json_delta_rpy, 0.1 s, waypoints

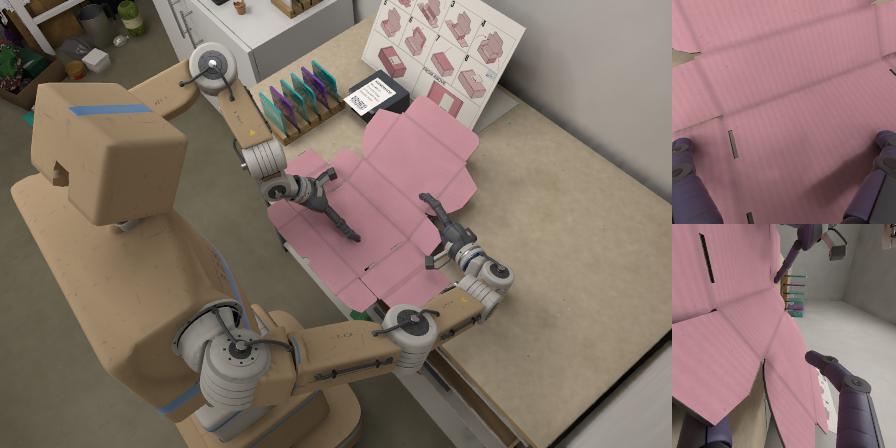R 552 -126 913, 13 99 -11, 1 11 99, 49, tips 0 -33 146, 0 33 147. L 447 32 849, 61 -22 -76, -33 -94 0, 126, tips 0 102 126, 0 -104 127. Base. Camera 60 -624 1968, 25 48 -84, 79 -60 -11

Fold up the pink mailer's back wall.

{"right": {"position": {"x": -14.4, "y": 3.4, "z": 0.2}, "rotation": {"roll": -3.6, "pitch": -5.2, "yaw": 1.2}, "grip": 0.24, "thumb": {"thumb_x": 0.0, "thumb_y": 7.8, "thumb_z": -1.5}, "index": {"index_x": 0.0, "index_y": 0.7, "index_z": 0.3}}, "left": {"position": {"x": -3.0, "y": 0.4, "z": -6.4}, "rotation": {"roll": 0.3, "pitch": 0.7, "yaw": 0.5}, "thumb": {"thumb_x": 0.0, "thumb_y": 0.5, "thumb_z": 0.1}, "index": {"index_x": 0.0, "index_y": 5.8, "index_z": 3.8}}, "base": {"forward": 0.0, "left": 0.3, "turn_left": 0.0}}
